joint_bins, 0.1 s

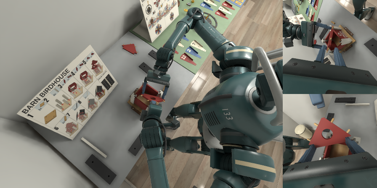R joints 89 51 -92 122 -73 46 -26, 374 -32 168, 0 71 -71, 100 0 -1, 96. L joints 99 55 -88 122 -61 54 -118, 375 54 239, 0 -71 -71, 0 71 -71, 28. Torso joints 402. Base. Camera 443 249 819, -1 -38 -92, -97 -21 10

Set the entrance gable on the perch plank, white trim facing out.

128 128 128 128 128 128 128 198 126 124 126 128 123 124 131 64 128 128 128 128
